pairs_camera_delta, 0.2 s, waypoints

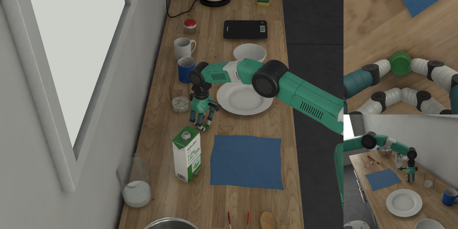R 124 37 2029, 6 75 66, -60 56 -58, 21, tips 18 -18 146, 18 19 146, -18 6 142, -18 -6 142. Camera 1404, -6 -74 -67

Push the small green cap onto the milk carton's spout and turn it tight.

position x=-4 y=-52 z=-46 rotation rx=-0.5 ry=-6.6 rz=-5.8 grip=-14 thumb thumb_x=+0 thumb_y=+14 thumb_z=-5 index index_x=+0 index_y=-19 index_z=-7 middle middle_x=+0 middle_y=-7 middle_z=-3 ring ring_x=+0 ring_y=+7 ring_z=-4
